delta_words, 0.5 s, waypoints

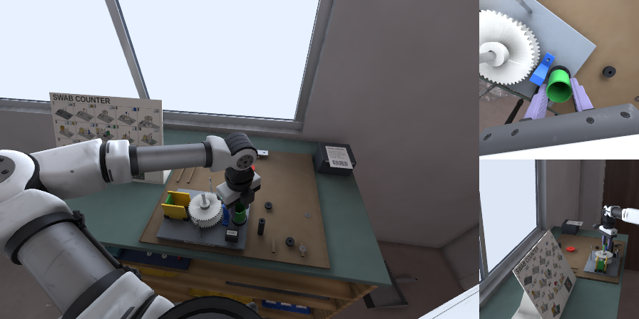R -2 517 338, 0 100 1, 80 0 61, 39. Base. Head -20 43. Camera 596, 0 69 73, 100 0 0

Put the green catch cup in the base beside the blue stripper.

R right 1 down 10 tipnear 1 close 3 B500500500 E499500
